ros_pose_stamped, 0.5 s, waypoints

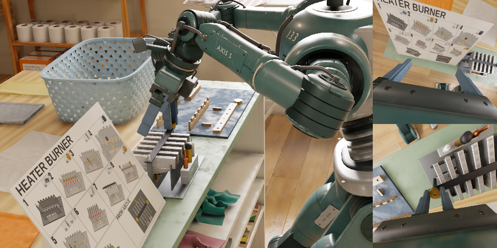R 453 -91 112, 0 1 -100, 28 96 1, 25. L 386 336 313, 47 -3 -88, -7 -100 -1, 110. Base. Camera 88 1441 792, 19 -90 -40, -98 -18 -5
right_pose: {position: {x: 0.4533, y: -0.0910, z: 0.1121}, orientation: {x: -0.140, y: -0.990, z: -0.004, w: 0.001}}
right_gripper: {position: 0.0255}
left_pose: {position: {x: 0.3863, y: 0.3362, z: 0.3128}, orientation: {x: 0.970, y: -0.034, z: 0.242, w: 0.005}}
left_gripper: {position: 0.1100}
base: {forward: 0.0000, left: 0.0000, turn_left: 0.000}

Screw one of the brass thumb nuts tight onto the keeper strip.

right_pose: {position: {x: 0.4533, y: -0.0912, z: 0.1122}, orientation: {x: -0.618, y: -0.786, z: -0.005, w: 0.003}}
right_gripper: {position: 0.0003}
left_pose: {position: {x: 0.3863, y: 0.3363, z: 0.3129}, orientation: {x: 0.970, y: -0.034, z: 0.242, w: 0.005}}
